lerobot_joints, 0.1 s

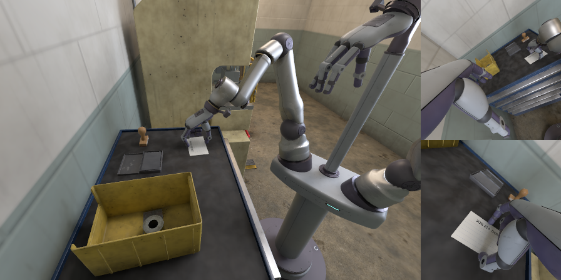R joints 18 1 130 -79 23 78, 426 -447 971, -1 2 -100, 85 -53 -2, 37, tips 17 10 132, 26 92 133, 6 36 98, -11 31 88. L joints -69 17 67 -29 84 34, 315 -57 1301, 0 0 -100, -87 50 0, 106, tips 17 12 136, 28 -115 137, 5 -116 138, -18 -116 134. Camera 864 33 1437, -60 -56 -57, -70 72 4
{"right_j1.pos": 17.6, "right_j2.pos": 0.6, "right_j3.pos": 130.0, "right_j4.pos": -79.2, "right_j5.pos": 22.9, "right_j6.pos": 77.8, "right_grip.pos": 35, "right_thumb_x.pos": 16.5, "right_thumb_y.pos": 10.2, "right_thumb_z.pos": 132.1, "right_index_x.pos": 26.3, "right_index_y.pos": 91.7, "right_index_z.pos": 133.0, "right_middle_x.pos": 5.5, "right_middle_y.pos": 36.1, "right_middle_z.pos": 98.4, "right_ring_x.pos": -10.9, "right_ring_y.pos": 31.0, "right_ring_z.pos": 88.1, "left_j1.pos": -68.9, "left_j2.pos": 17.1, "left_j3.pos": 67.4, "left_j4.pos": -29.2, "left_j5.pos": 83.6, "left_j6.pos": 33.7, "left_grip.pos": 100, "left_thumb_x.pos": 16.5, "left_thumb_y.pos": 12.1, "left_thumb_z.pos": 135.8, "left_index_x.pos": 28.4, "left_index_y.pos": -114.9, "left_index_z.pos": 137.3, "left_middle_x.pos": 5.5, "left_middle_y.pos": -115.6, "left_middle_z.pos": 137.8, "left_ring_x.pos": -17.6, "left_ring_y.pos": -116.0, "left_ring_z.pos": 133.8}

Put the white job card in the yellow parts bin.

{"right_j1.pos": 18.0, "right_j2.pos": 1.2, "right_j3.pos": 130.2, "right_j4.pos": -80.0, "right_j5.pos": 22.7, "right_j6.pos": 78.6, "right_grip.pos": 36, "right_thumb_x.pos": 14.5, "right_thumb_y.pos": 10.1, "right_thumb_z.pos": 132.1, "right_index_x.pos": 26.1, "right_index_y.pos": 92.6, "right_index_z.pos": 133.6, "right_middle_x.pos": 5.5, "right_middle_y.pos": 36.2, "right_middle_z.pos": 98.5, "right_ring_x.pos": -10.9, "right_ring_y.pos": 31.1, "right_ring_z.pos": 88.2, "left_j1.pos": -68.9, "left_j2.pos": 17.1, "left_j3.pos": 67.3, "left_j4.pos": -29.2, "left_j5.pos": 83.6, "left_j6.pos": 33.6, "left_grip.pos": 100, "left_thumb_x.pos": 16.5, "left_thumb_y.pos": 12.1, "left_thumb_z.pos": 135.8, "left_index_x.pos": 28.4, "left_index_y.pos": -114.9, "left_index_z.pos": 137.3, "left_middle_x.pos": 5.5, "left_middle_y.pos": -115.6, "left_middle_z.pos": 137.8, "left_ring_x.pos": -17.6, "left_ring_y.pos": -116.0, "left_ring_z.pos": 133.8}
